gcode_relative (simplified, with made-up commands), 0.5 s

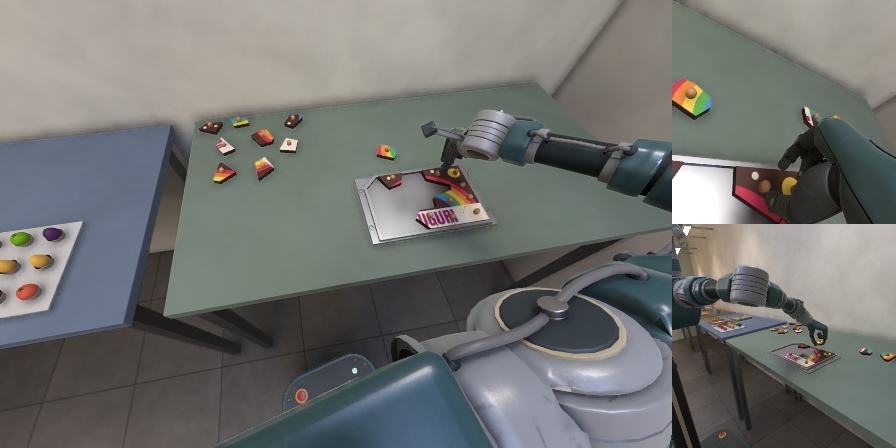R 472 -487 67, 7 -1 -100, 79 -61 7, 14, tips 15 26 125, 16 68 126, 7 42 69, -10 42 61, -22 40 55. Base. Head -22 58. Camera 116 -32 571, 49 -19 -85, -38 -93 0

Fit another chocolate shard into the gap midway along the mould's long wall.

G91 G1 X-0.2 Y-0.6 Z1.9 A0.0 B0.0 C0.0 S14.4
M100 (middle) 0.0 0.9 2.9
M100 (ring) 0.1 0.7 3.2
M100 (little) -0.5 -0.1 3.0
M100 (base) 0.3 0.9 0.0
